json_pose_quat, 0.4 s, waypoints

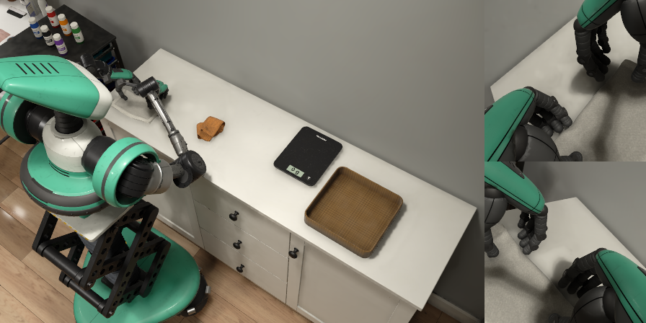R 466 153 836, -10 14 -99, 89 45 -2, 34, tips 15 22 125, 21 71 125, 4 71 125, -12 72 121, -28 74 110. L 457 264 818, -7 -17 -98, -96 29 2, 34, tips 16 -22 124, 21 -72 125, 4 -71 125, -13 -72 121, -28 -74 109. Base. Camera -383 -978 2328, 45 37 -82, 59 -81 -5
{"right": {"position": [0.466, 0.153, 0.836], "rotation": [0.078, -0.521, -0.849, -0.035], "gripper": 0.034, "thumb": [0.015, 0.022, 0.125], "index": [0.021, 0.071, 0.125], "middle": [0.004, 0.071, 0.125], "ring": [-0.012, 0.072, 0.121], "little": [-0.028, 0.074, 0.110]}, "left": {"position": [0.457, 0.264, 0.818], "rotation": [0.078, 0.593, -0.800, 0.048], "gripper": 0.034, "thumb": [0.016, -0.022, 0.124], "index": [0.021, -0.072, 0.125], "middle": [0.004, -0.071, 0.125], "ring": [-0.013, -0.072, 0.121], "little": [-0.028, -0.074, 0.109]}, "base": [0.000, 0.000, 0.000]}

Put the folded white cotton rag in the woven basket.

{"right": {"position": [0.468, 0.155, 0.814], "rotation": [0.080, -0.521, -0.849, -0.039], "index": [0.021, 0.071, 0.126]}, "left": {"position": [0.457, 0.263, 0.813], "rotation": [0.078, 0.593, -0.800, 0.047], "thumb": [0.014, -0.022, 0.124], "index": [0.020, -0.071, 0.125], "ring": [-0.013, -0.072, 0.122]}}
